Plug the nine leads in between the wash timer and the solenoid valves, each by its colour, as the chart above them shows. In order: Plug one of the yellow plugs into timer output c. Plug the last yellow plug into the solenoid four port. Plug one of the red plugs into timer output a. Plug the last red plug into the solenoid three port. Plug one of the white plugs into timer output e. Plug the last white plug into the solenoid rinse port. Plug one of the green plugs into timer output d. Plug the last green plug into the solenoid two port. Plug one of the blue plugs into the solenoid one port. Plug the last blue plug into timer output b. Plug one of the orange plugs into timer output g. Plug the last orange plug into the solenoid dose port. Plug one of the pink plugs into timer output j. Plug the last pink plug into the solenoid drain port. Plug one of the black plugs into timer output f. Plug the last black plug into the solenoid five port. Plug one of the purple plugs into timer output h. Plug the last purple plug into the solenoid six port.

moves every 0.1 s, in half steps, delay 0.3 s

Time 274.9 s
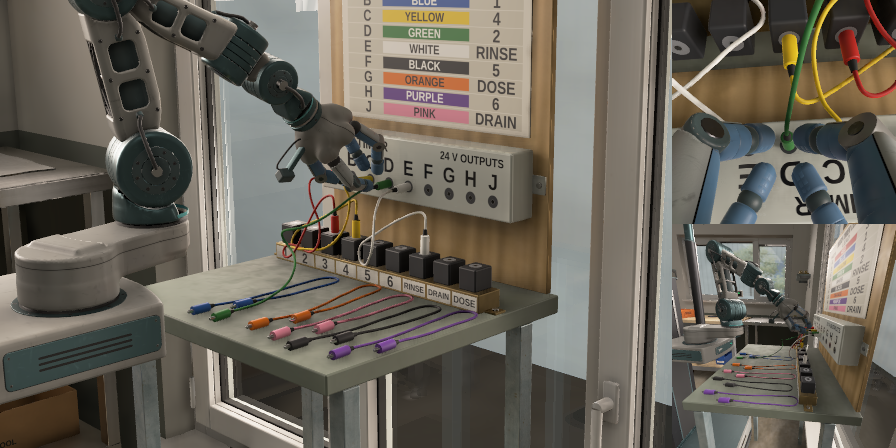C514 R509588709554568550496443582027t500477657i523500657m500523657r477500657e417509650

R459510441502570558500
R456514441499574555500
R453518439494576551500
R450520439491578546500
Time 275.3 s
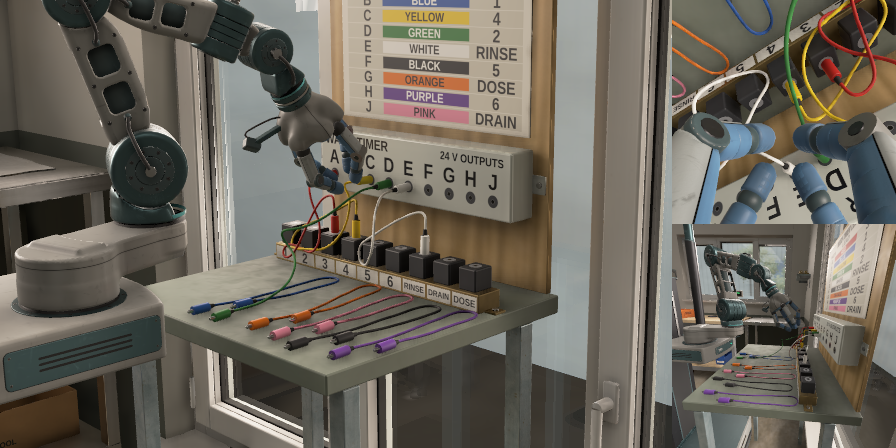C514 R500587696541584535548447570027t500477657i523500657m500523657r477500657e409511650

R446526438487580542500
R443532438482582538500
R440536438478584534500
R440538438473584530500
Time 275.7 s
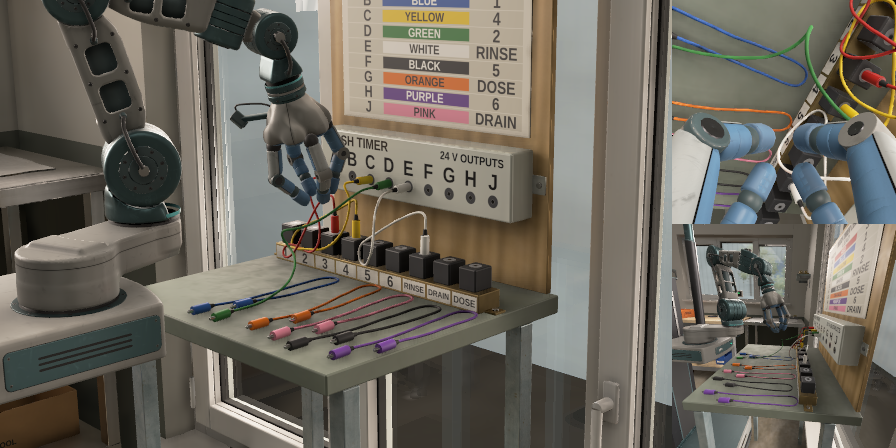C514 R488592682519597514594478525027t500477657i523500657m500523657r477500657e409510653

R442540442469582526500
R442542445464582522500
R443546449460582518500
R445546453454580512500
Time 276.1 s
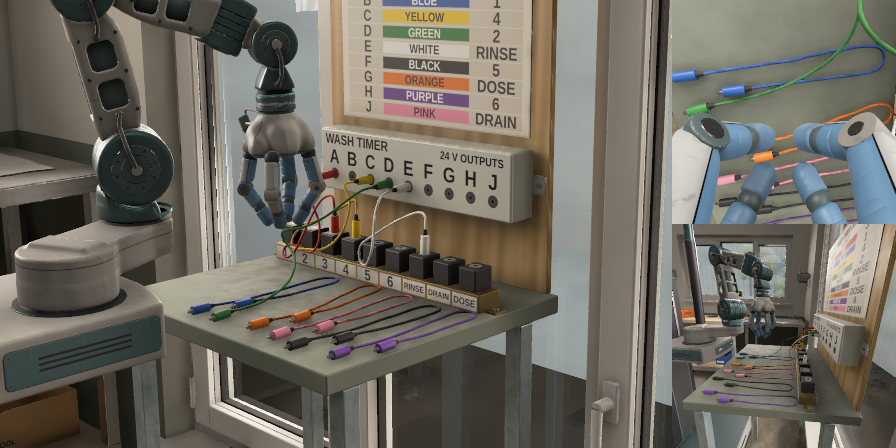C514 R477598670501600495597498475027t500477657i523500657m500523657r477500657e411509655

R450548460451576507500
R456546466448572504500
R463544472449566500500
R471540482453556498500
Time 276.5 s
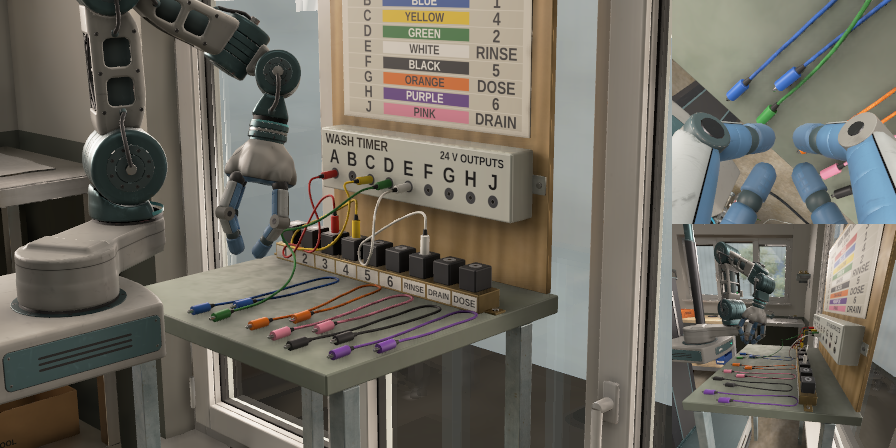C514 R464607658479594474567495426027t500477657i523500657m500523657r477500657e420508660

R478530488463540496500
R487520494476524497500
R494510497489512498500
hold
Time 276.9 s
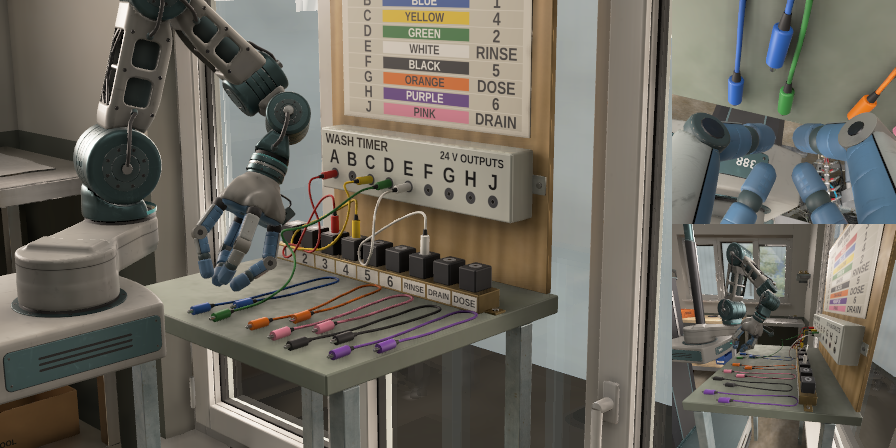C514 R456616652461581457526465410027t500477657i523500657m500523657r477500657e436511670

hold
R504506504497496503500
R506516508490492508500
R511526512485490514500
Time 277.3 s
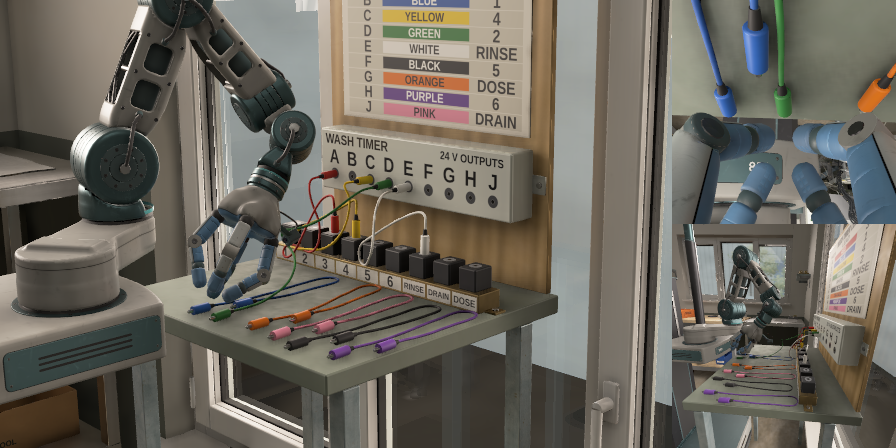C514 R454619651456576453515454412027t500477657i523500657m500523657r477500657e441513673

R511532515484490515500
R509530511488494511500
R505526507492498506500
R501518501
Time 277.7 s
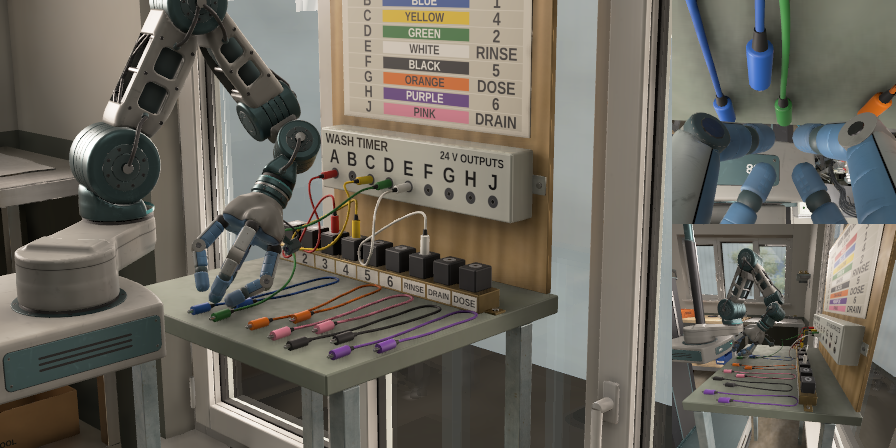C514 R455623653454570445523449417027t500477657i523500657m500523657r477500657e450520681

R501512501
hold
Rt500497501
Ri503500502
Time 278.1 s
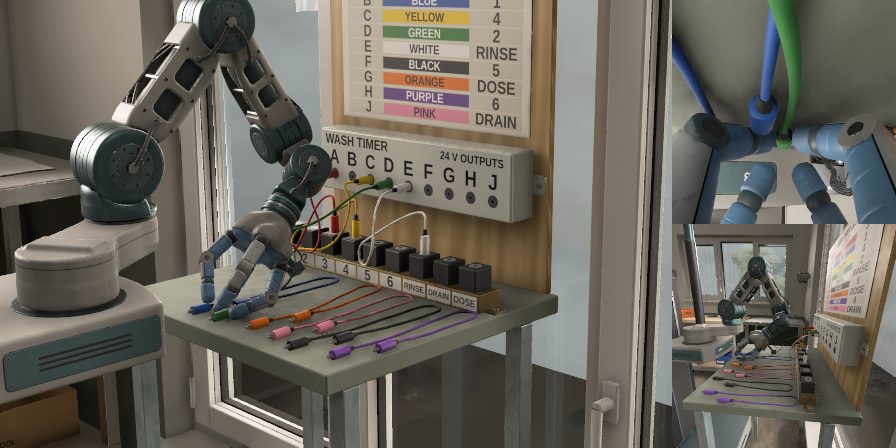C514 R456627654452564440527445420025t500478657i522500657m500523657r477500657e455524685

Rt500496502i504500502
Rt500495502
Rt500497501i503500501m500495500r504500500
hold
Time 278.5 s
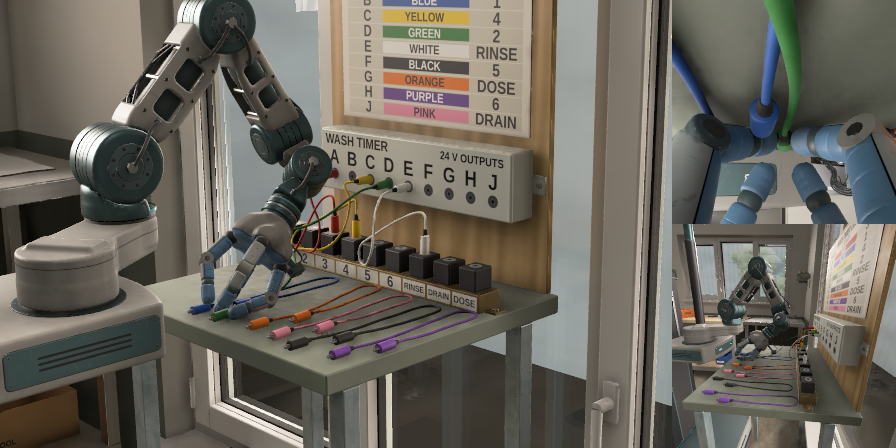C514 R456627654452564440526446420024t500480656i521500656m500523657r477500657e455524685

Rr505500500
Rm500496500r505500500
Rt500502499i495500498m500493496r507500496
Rt500508497i486500494m500486492r514500492
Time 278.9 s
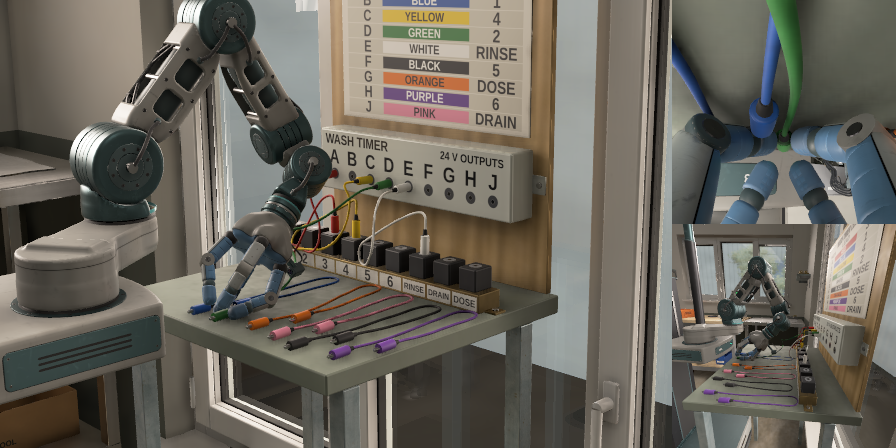C514 R456627654452564440526446420020t500480656i521500656m500519657r480500657e455524685

R500506500t500512495i480500490m500481489r518500489
Rm500486492r513500492
Ri483500491
hold
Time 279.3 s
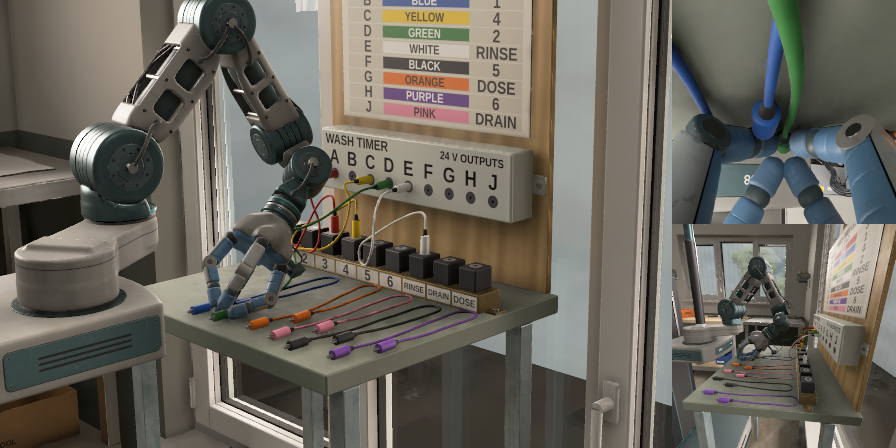C514 R456627654452564440527446420010t500481655i518500655m500510653r490500653e455524685

hold
hold
R501498499
R501492499
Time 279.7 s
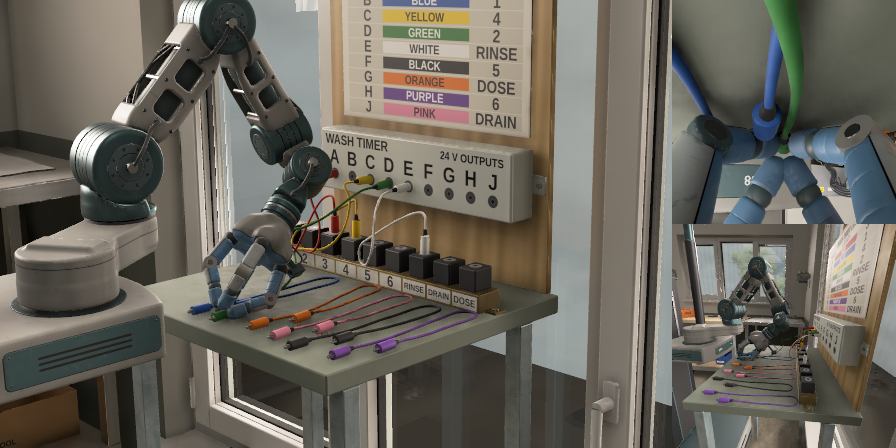C514 R456627654452565440526446420008t500482655i518500655m500509653r490500653e455524685

R500480500504500498500
R500468503507500495500t500506497i489500495m500495497r505500497
R500456508516500488500t500502499i495500498m500501500r499500500
R502450518524500479500
R506446529533500473500m500499500
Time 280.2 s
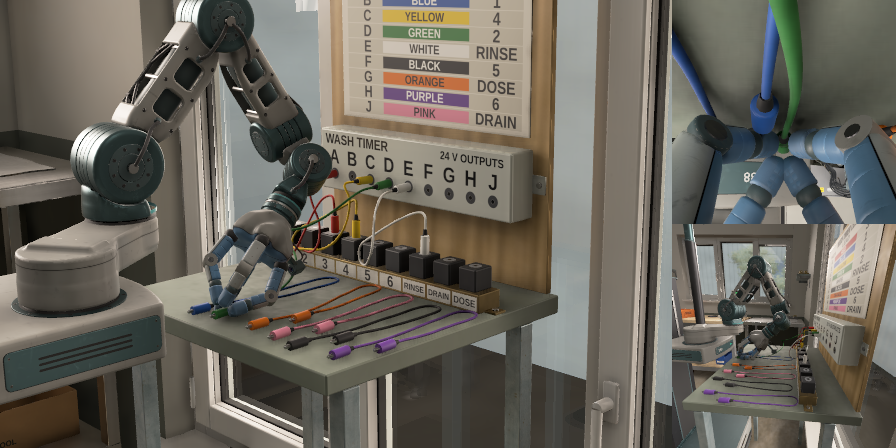C514 R457626654453566441526447420009t500481656i518500655m500509653r490500653e453523684

R509448538538500470500t500504498i493500497m500497499r503500499
R514450547542500468500
R516452554544500467500t500506497i491500495m500495497r505500497
R519456563544500467500t500507497i489500494m500493496r507500496
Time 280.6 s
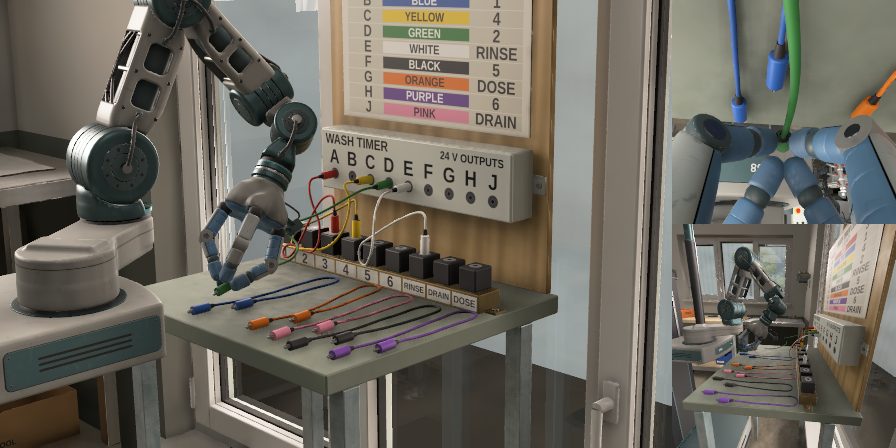C514 R457616658463580453520458412012t500480656i518500656m500512654r488500653e436512674

R522462571542500465500t500509496i487500493m500491495r508500495
R525466577541500467500t500510495i485500492m500490494r510500494
R525468579542500468500t500511494i484500491m500488493r512500493
R527476581542500468500
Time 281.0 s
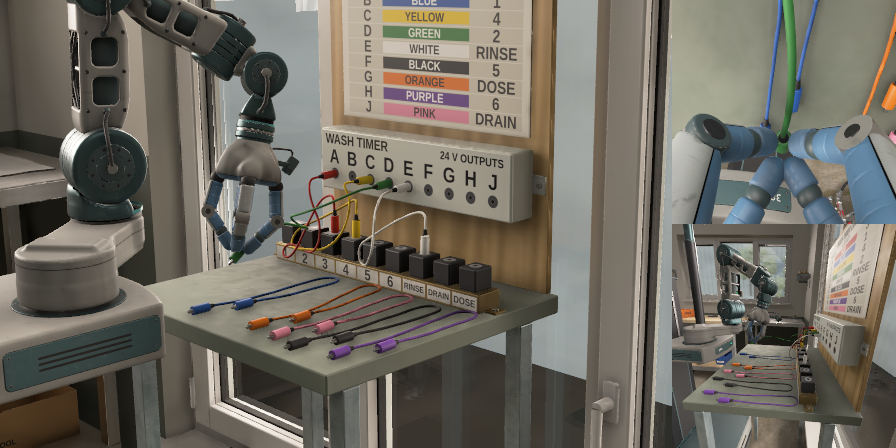C514 R461606670485597481513483402011t500480656i518500655m500510653r489500653e412508662

R528484582541500469500e461502505
R527496584540500471500e478496513
R529506585538500472500e494494513
R528514582535500473500e509494511
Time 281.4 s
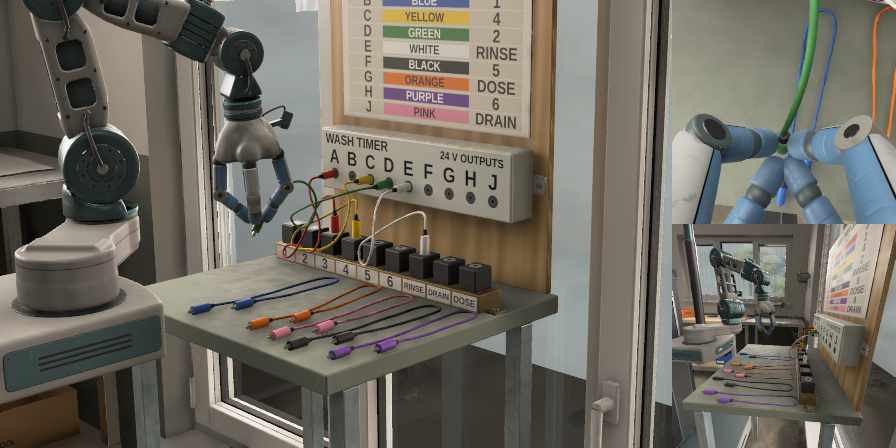C514 R467600687509599510512509401009t500481655i517500655m500509653r490500652e398509659

R530520578534500474500
R525524568529500477500
R523528558520500483500
R521528548514500488500
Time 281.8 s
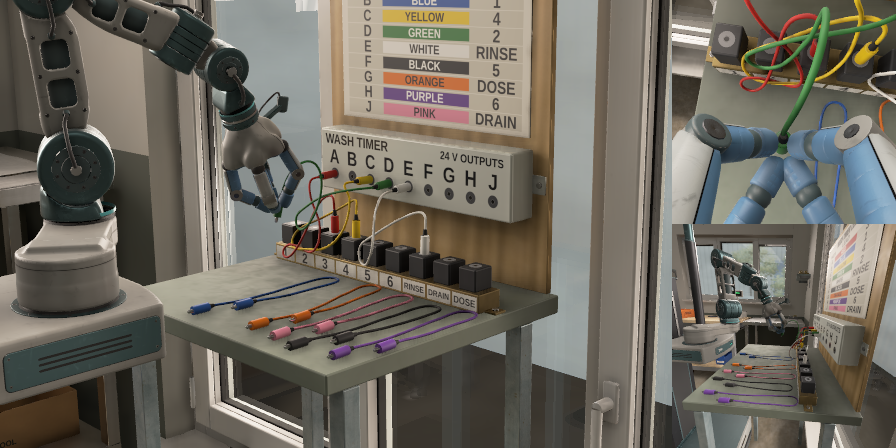C514 R473600706528589535516532407009t500481655i517500655m500509653r490500652e396508661

R521528540510500492500e541510520
R524522530
R521514522
R525508517t500509496i487500493m500492495r508500495
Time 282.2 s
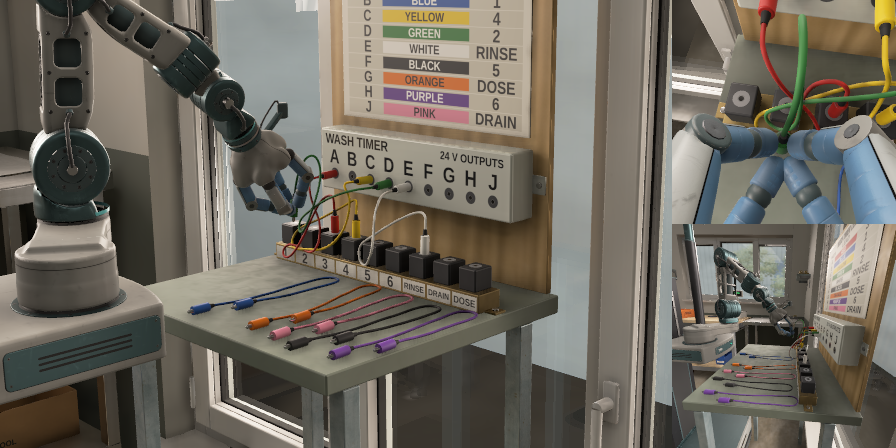C514 R478604719539578549521544413009t500481655i517500654m500509653r490500652e404508663

R524506516t500504498i494500497m500498499r502500499
R518502516501500499500t500503499i496500498m500500501r500500501
R515500513m500499500
R509500508
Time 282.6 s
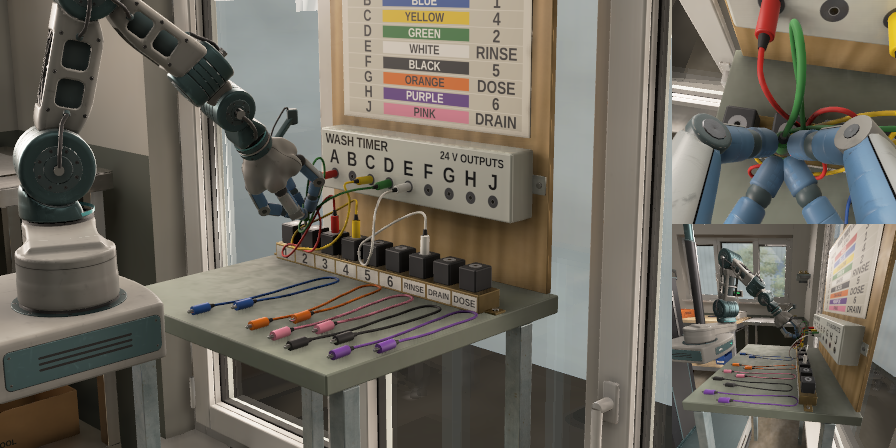C514 R484607725540577550522545414010t500481655i517500655m500510653r490500653e411510667

R503500503r502500499
hold
R499500499
hold
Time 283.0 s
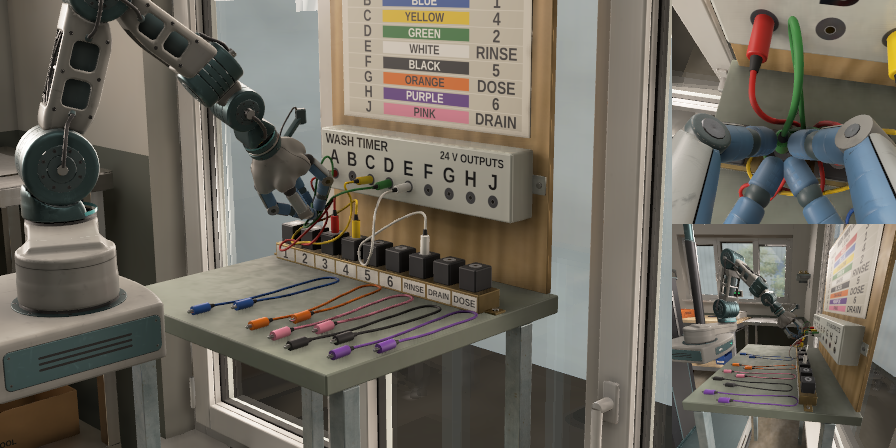C514 R486607727540576551522546414013t500479656i517500655m500511654r488500654e413510668

R499500499
hold
hold
R501502499t500506498i493500498m500496498r504500498
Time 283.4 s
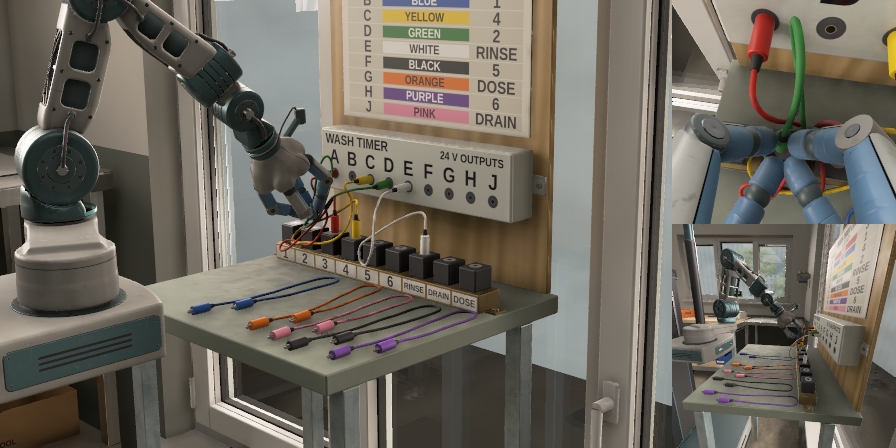C514 R486607727540576551522546414013t500479656i517500655m500511654r488500654e413510668

R503504497i493500497m500495497
R503504497i492500497
R503504500t500507497r505500497
R503506500
hold
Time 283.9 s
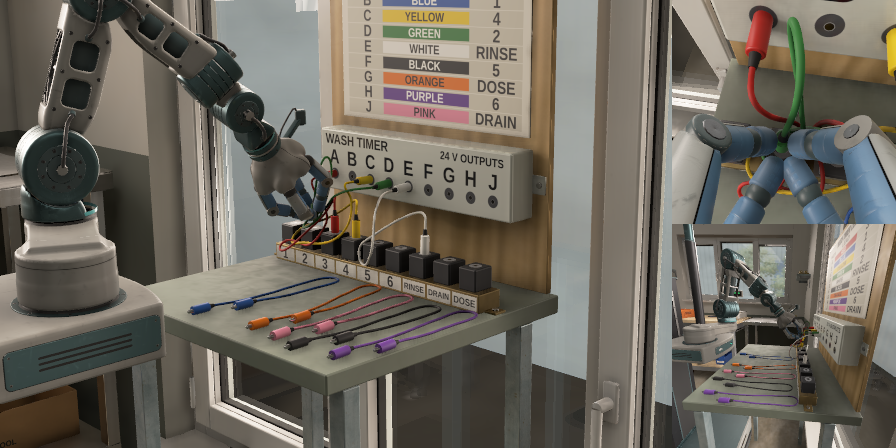C514 R486608726540576551522546414012t500480656i517500655m500510654r489500654e413510668

R500506500
hold
R500506500
Rt500508496i489500494m500493496r507500496
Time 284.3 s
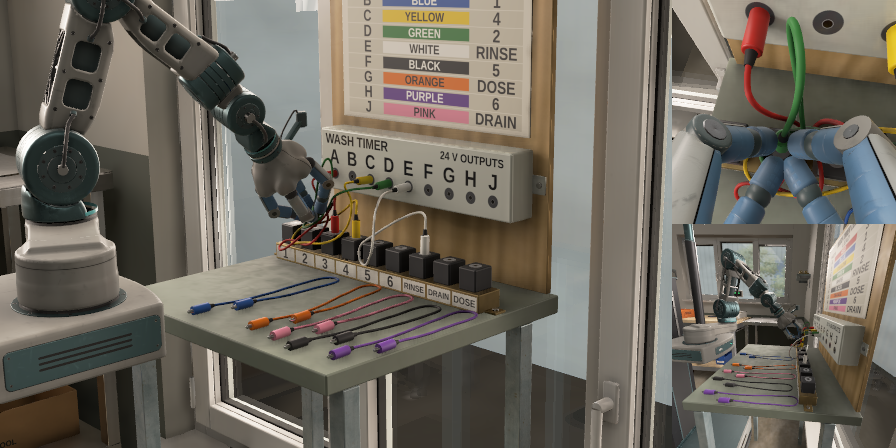C514 R487609726540576551522546414011t500480656i517500655m500510654r489500653e414511668

R500506500t500510496i486500493m500490495r509500495
Rt500512494i484500491m500488493r512500493
Rt500513493i482500490m500486491r514500491
Rt500515492i480500488m500484489r516500489
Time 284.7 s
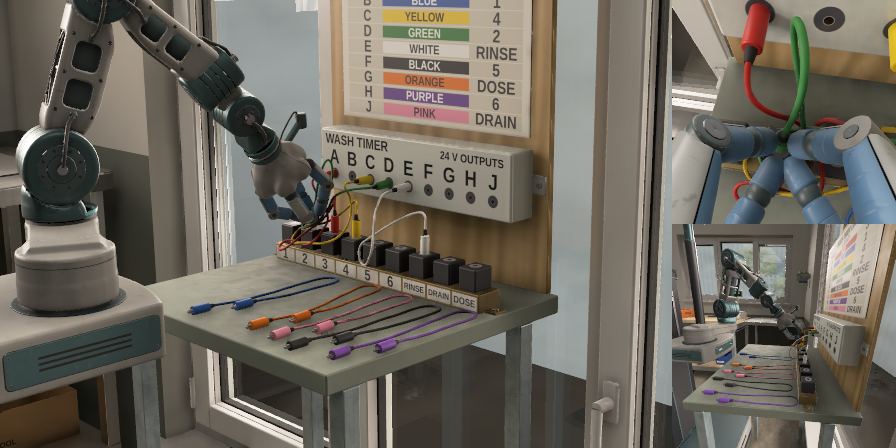C514 R487609726540576551522546414011t500480656i517500655m500510653r490500653e414511669

Rt500515492i479500488m500483489r517500489
hold
hold
R500508500
R500510500
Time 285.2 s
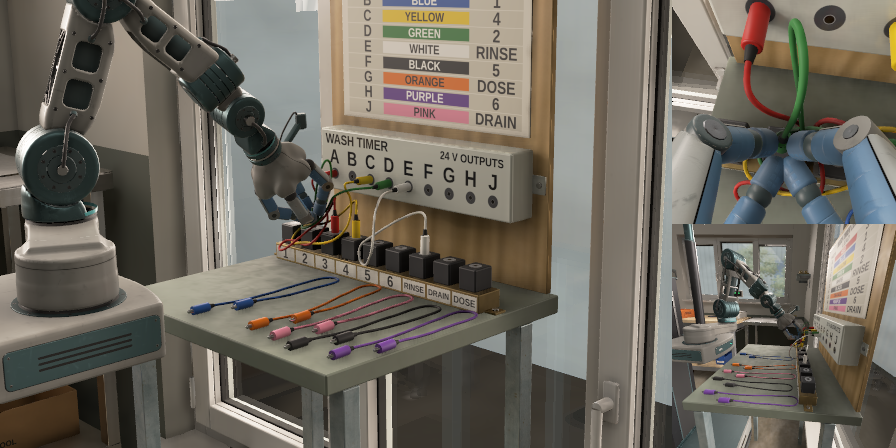C514 R486609726540576551522546414009t500481655i516500654m500509653r491500653e414511669

R500514500
R500516500
R500518500
R500520500
hold
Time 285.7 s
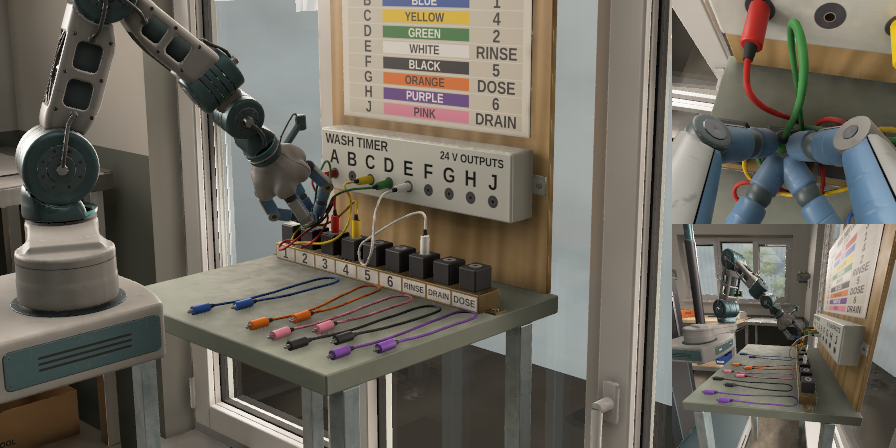C514 R487610726541576551522546414009t500481655i516500654m500509653r491500653e415511669

hold
hold
R500510500499500501500t500513493i482500489m500486491r514500491
R500504500t500505498i493500496m500498498r502500498
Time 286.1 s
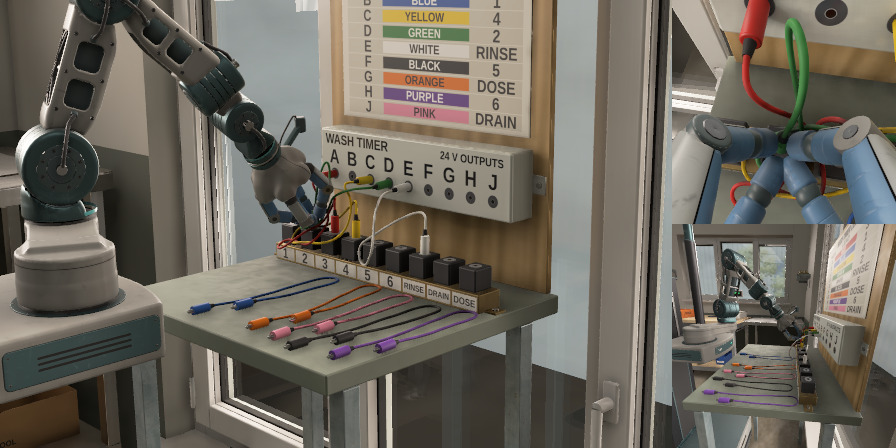C514 R487611726541575552523546414009t500481655i516500654m500509653r491500653e416511669

R500502500t500496501i506500501m500512503r488500503
R501500501t500493502i510500503m500517504r484500504
R503492503t500493502i511500504m500518505r486500504
R503482505t500494501i512500504m500519505
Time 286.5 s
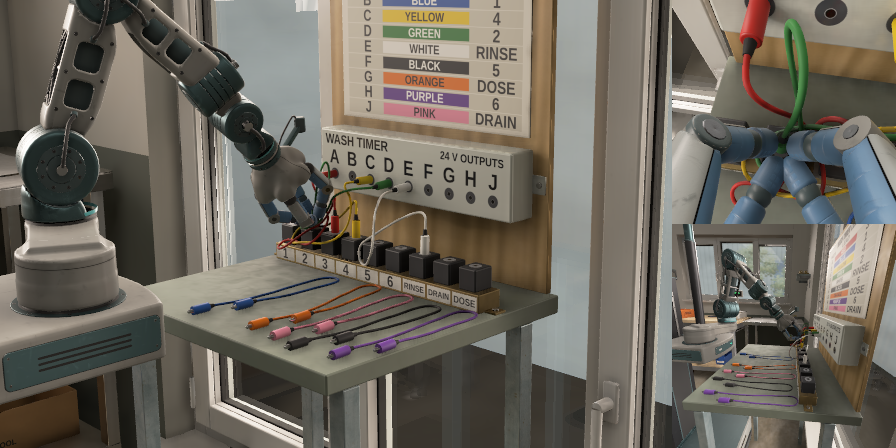C514 R486611726541575552523547414011t500480656i517500654m500510653r489500653e415511669

R503480508499500501500t500498501i513500505m500518506r495500502
R506484511497500503500i511500503
Rt500501500m500500501r499500500
Rm500495499
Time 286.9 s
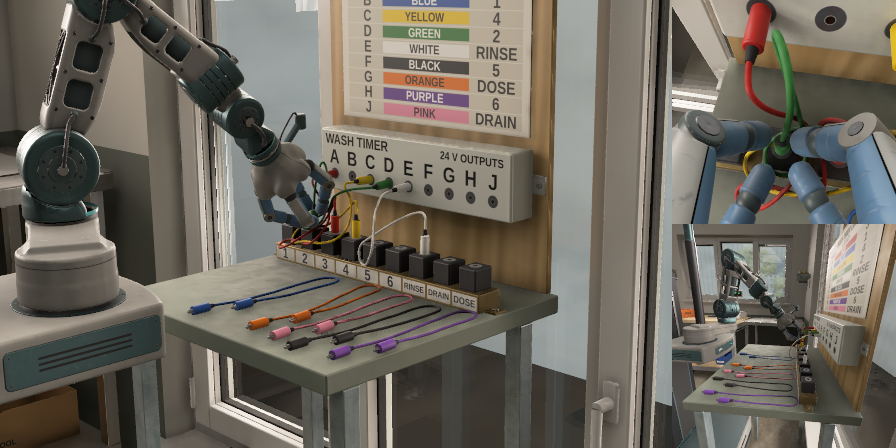C514 R486609727541576551522546414030t500473658i522500656m500522655r475500657e414511668

Ri503500501
Rt500501500i502500501m500496499
Ri501500500
Rt500512499i487500499m500487499r511500500
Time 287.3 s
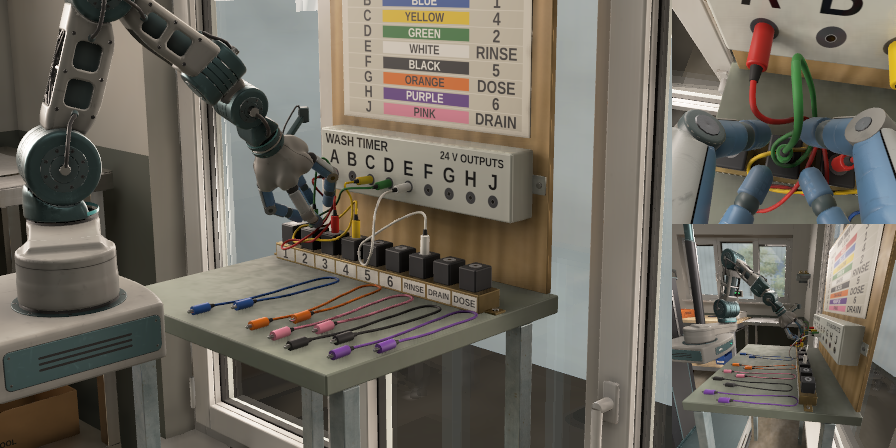C514 R487607728540577550522545414038t500473658i530500658m500530659r473500657e414510669

Rt500512499i486500499
Rt500506500i487500499m500494500r507500500
Rt500503500i494500499m500496500r505500500
R499500501t500503499i496500498m500495498r505500498
Rt500510495i487500492m500485492r515500492
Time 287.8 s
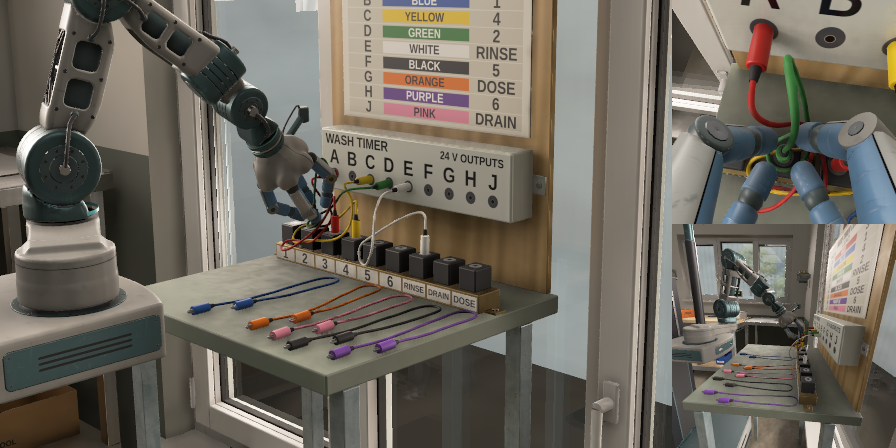C514 R487607728540577550522545414017t500482657i522500658m500519658r480500658e414510669

Rt500503499i495500498m500495498r505500498
Rt500506497i489500495m500490495r509500495
R500502500t500510494i483500491m500483491r516500491
R500506500t500511494i482500490m500482490r517500490
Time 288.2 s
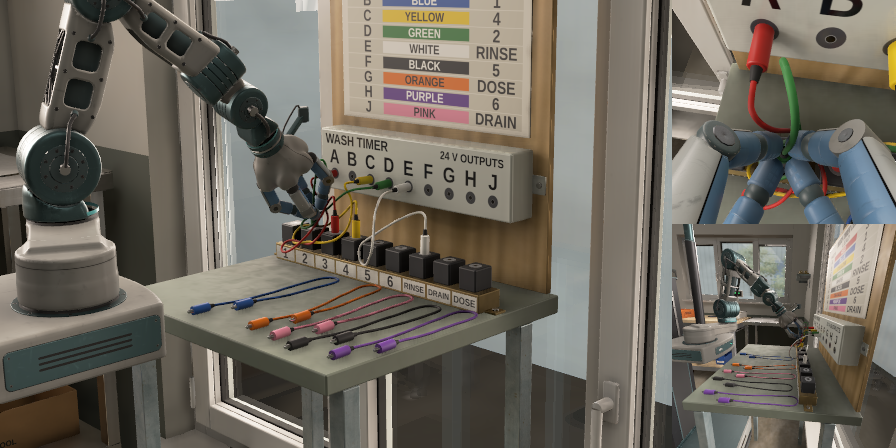C514 R487607728540577550522545414008t500486656i514500656m500513656r487500656e414510669

R500512500m500484490r516500491
R501518501t500512494i481500489m500482489r517500490
R501524501
R501526501r517500490
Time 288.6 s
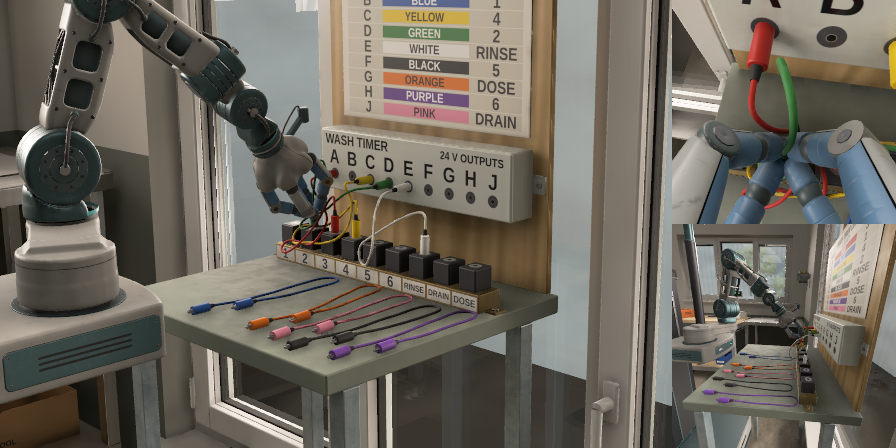C514 R487607728540577550522546414006t500487656i513500656m500512656r488500655e414511669

R500528500
Rt500512493i480500488r517500490
R500520503t500513493i479500488m500482490
R500512503i479500487m500482489r518500489
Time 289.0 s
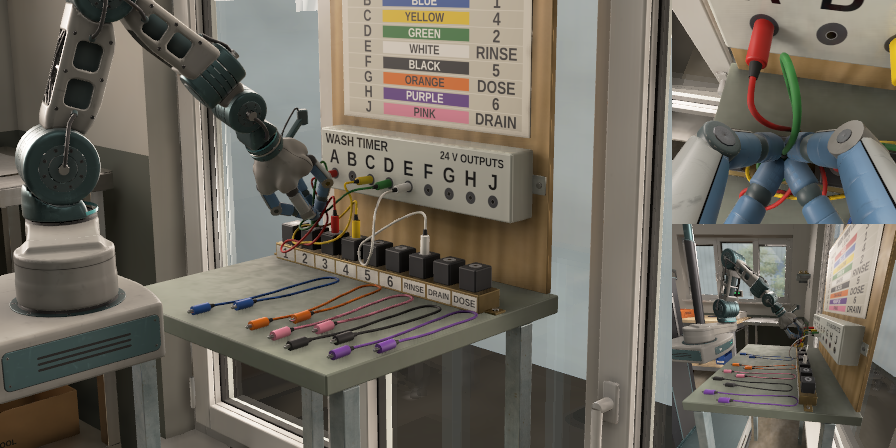C514 R487608728541576551522546414005t500487656i514500656m500511655r489500654e415511669

R500508503t500514492i477500486m500480488r519500488
hold
R501508501
hold
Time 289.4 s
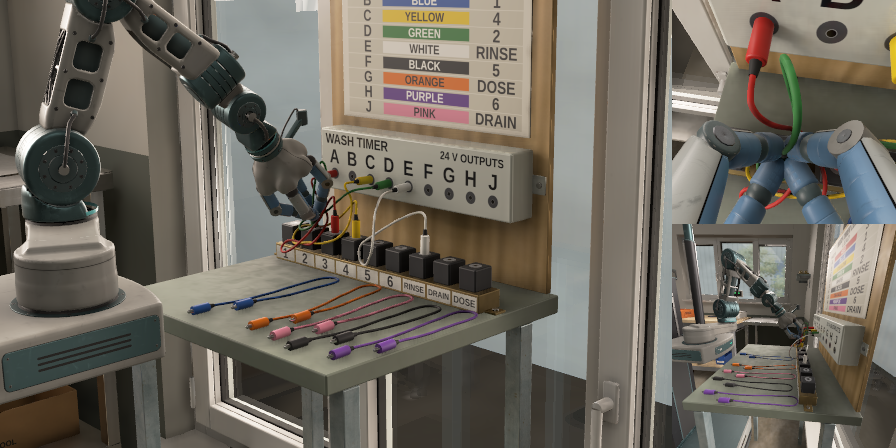C514 R487608728541576551522546414005t500487656i514500656m500511655r490500654e414511669

hold
R500516503
R500522503
R500530503
R500536503
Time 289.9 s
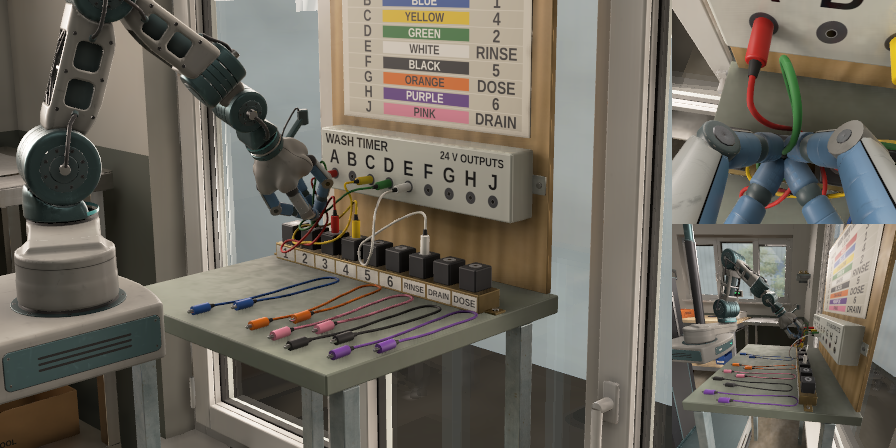C514 R487608728540576551522546414005t500487656i513500656m500511655r490500654e414511669

hold
R500532503t500516491i475500484m500479486r521500487
R500520503t500517491i473500483m500477485r522500486
R500508503t500518490i473500482m500477484r523500485
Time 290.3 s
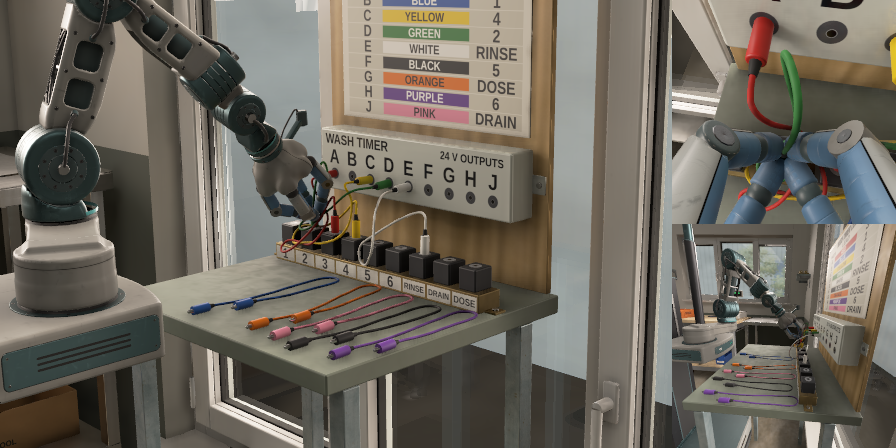C514 R487608728541575552523546414005t500487656i514500656m500510655r490500654e415511669

R502506504
Rt500517490r522500485
Ri474500483m500478485r522500486
hold
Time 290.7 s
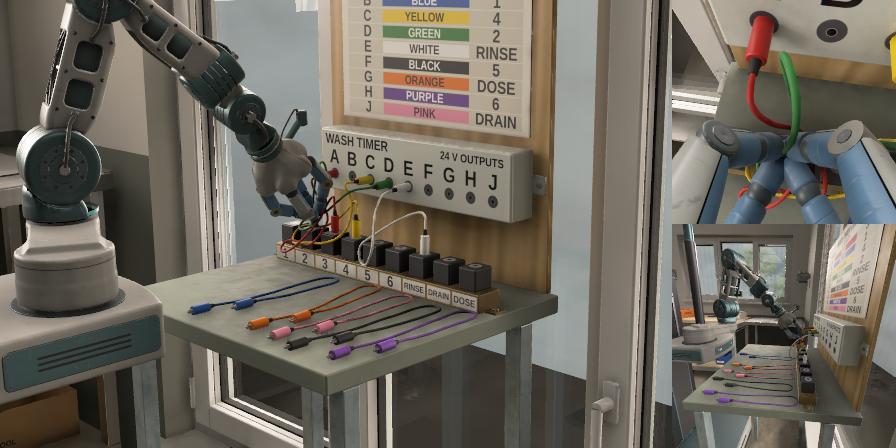C514 R487608728541576551522546414004t500487656i513500656m500510654r490500654e414511669

hold
R501500501500500500500
hold
R501502501
hold
R500500500
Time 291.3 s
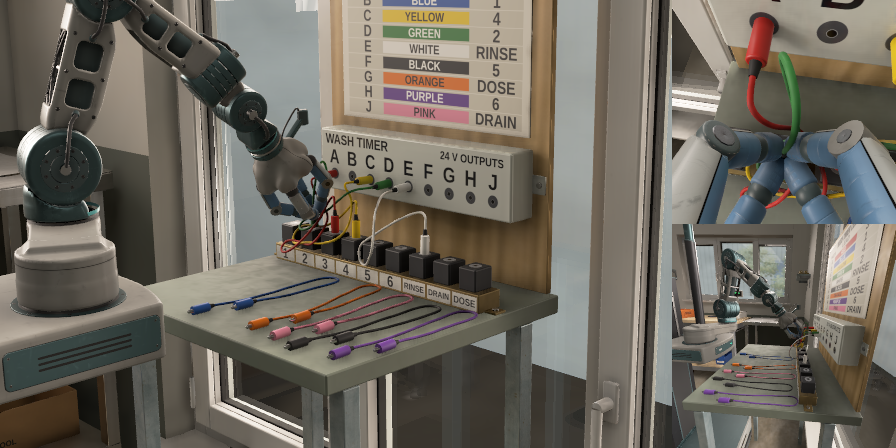C514 R487608728540576551522546414004t500487656i514500656m500510654r490500654e414511669

hold
hold
hold
Rt500516491i475500484m500479486r520500486
